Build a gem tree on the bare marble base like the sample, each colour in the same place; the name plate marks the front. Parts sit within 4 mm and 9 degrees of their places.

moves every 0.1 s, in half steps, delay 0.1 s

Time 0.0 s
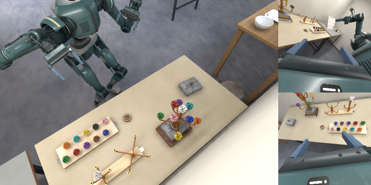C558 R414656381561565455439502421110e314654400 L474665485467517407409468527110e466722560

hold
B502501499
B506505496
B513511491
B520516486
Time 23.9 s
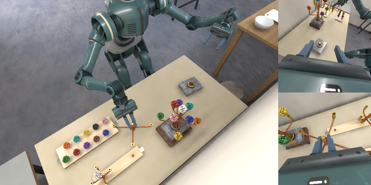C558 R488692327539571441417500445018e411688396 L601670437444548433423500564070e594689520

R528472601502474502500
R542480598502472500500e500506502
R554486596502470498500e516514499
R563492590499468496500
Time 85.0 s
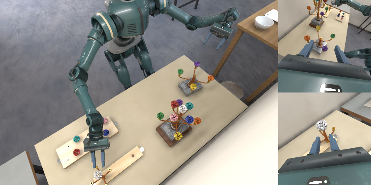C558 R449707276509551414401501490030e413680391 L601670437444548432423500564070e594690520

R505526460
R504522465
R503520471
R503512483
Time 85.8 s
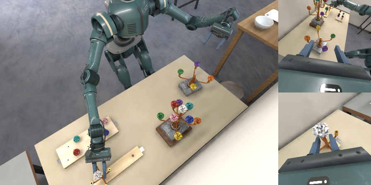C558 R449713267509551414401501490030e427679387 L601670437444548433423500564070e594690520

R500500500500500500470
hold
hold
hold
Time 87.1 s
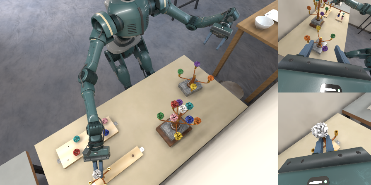C558 R450701268509551414400501490010e423676387 L601670437444548433423500564070e594690520

R543430535502500502500
R557436549506498501500
R569446557506498501500
R572454560506500501500
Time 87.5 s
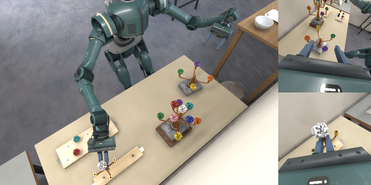C558 R461687277509553416401501489010e420674387 L601670437444548433423500564070e594690520

R576462564506500501500
R579466565506498501500
R581470565508498501500
R579470565508498501500
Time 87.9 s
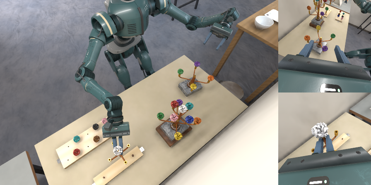C558 R478680291509558419401501489010e423673386 L601670437444548433423500564070e594690520

R579468567506494501500
R577466568504492499500
R575466568504490499500
R573464570504486501500
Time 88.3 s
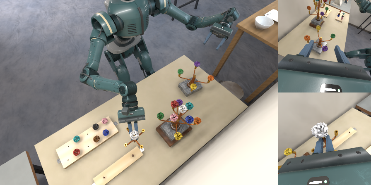C558 R495673305514561422401501484010e430673385 L601670437444548433423500564070e594690520

R573462570504482501500
R571458571504480501500
R569456571504476501500
R568454573502472500500
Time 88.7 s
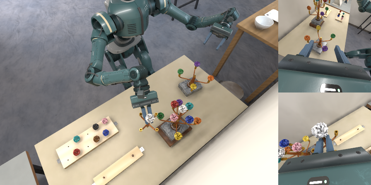C558 R510664321524563426405501469010e438670383 L601670437444548433423500564070e594690520

R564454572500466500500
R559452571500464500500
R557454569502464500500
R557458571502464498500
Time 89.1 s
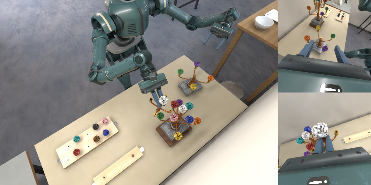C558 R524654336542564435416501446010e444667383 L601670437444548433423500564070e594690520

R558466573500464498500
R560472575498464498500
R565482580498464498500
R568490583499464496500
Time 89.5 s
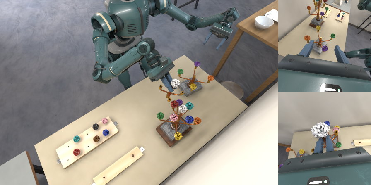C558 R537648352558562448433501426010e450665383 L601670437444548433423500564070e594690520

R570502585499464496500
R570512585499466494500
R568520583497468494500
R568526583497470494500
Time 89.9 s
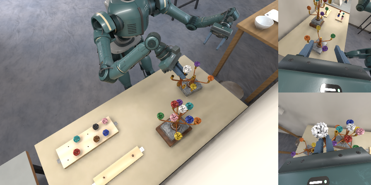C558 R552650370572560464454501411010e457668385 L601670437444548433423500564070e594690520

R567532582499470494500
R565538580499472492500
R563542578499474492500
R563542578499476492500
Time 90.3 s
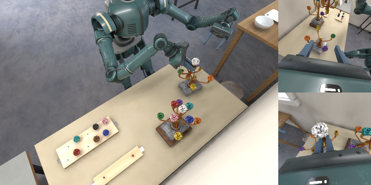C558 R567659388580556479474502404010e464674388 L601670437444548433423500564070e594690520

R562544576499476494500
R560550575497474494500
R555556568497476494500
R547560557499482494500
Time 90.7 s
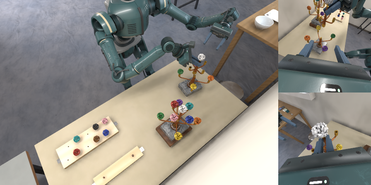C558 R580669403585552493492501400010e471681393 L601670437444548433423500564070e594690520

R527548536499490496500
R508534513
R500522500500498500500
R500514498
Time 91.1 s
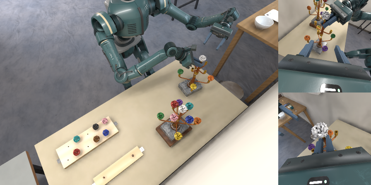C558 R584678408586550497497500400010e472686396 L601670437444548433423500564070e594690520

R500508500
hold
R498500500
hold
hold
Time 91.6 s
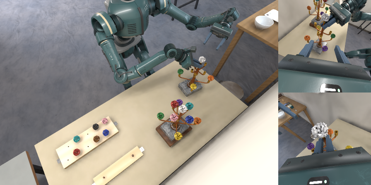C558 R584679408586551497497500400010e471686396 L601670437444548433423500564070e594690520

hold
R500502500502502500500
R498506500
R498510500502502500500
R500512500
